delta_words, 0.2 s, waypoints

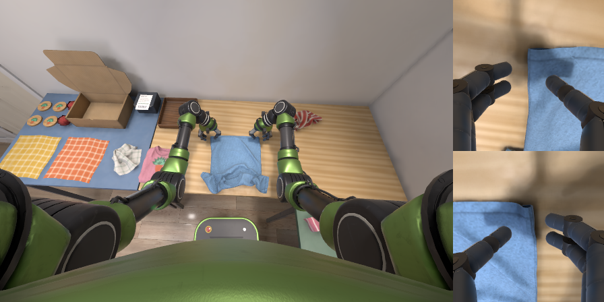R 182 810 494, 0 100 0, 100 0 0, 38, tips 0 -28 145, 12 27 146, -12 27 147. L -92 810 495, -1 100 0, 100 1 0, 38, tips 0 28 146, 12 -27 147, -12 -27 147. Base. Head 0 63. Camera 852, 0 89 45, 100 0 0

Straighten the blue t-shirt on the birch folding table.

R right 2 down 14 near 4 tipaway 1 cw 1 close 1t500500500i500500500m500500500 L right 2 down 14 tipaway 0 open 1t500500500i500500500m500500500 B499500500 E502500
